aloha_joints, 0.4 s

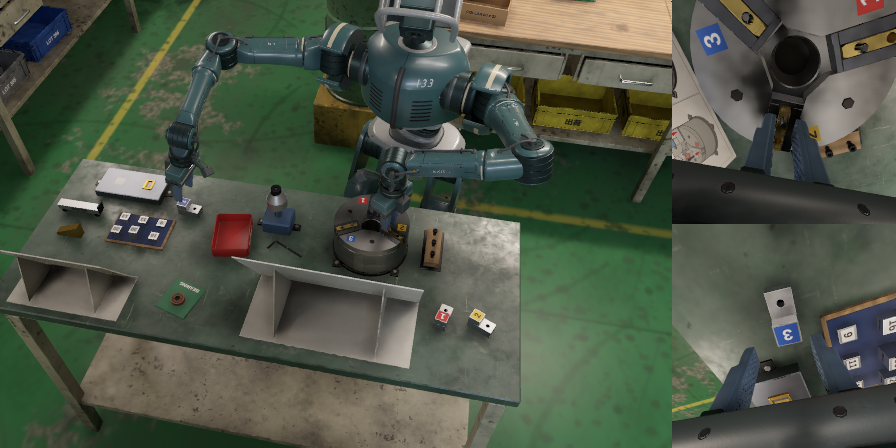R joints 100 66 -113 82 -93 78 -82, 488 -481 86, 3 -15 -99, 99 15 1, 52. L joints 107 33 -107 115 100 -77 -26, 387 96 140, 0 0 -100, -97 25 0, 18. Torso joints 385. Base. Camera 1385 431 1326, -59 -29 -75, -45 90 1
[1.861, 0.569, -1.871, 2.001, 1.742, -1.345, -0.450, 0.16, 1.744, 1.146, -1.971, 1.430, -1.625, 1.356, -1.432, 0.47, 0.385, 0.000, 0.000, 0.000]

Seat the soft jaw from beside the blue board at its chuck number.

[1.956, 0.741, -1.839, 2.068, 1.822, -1.438, -0.626, 0.16, 1.750, 1.116, -2.007, 1.492, -1.770, 1.363, -1.316, 0.47, 0.385, 0.000, 0.000, 0.000]
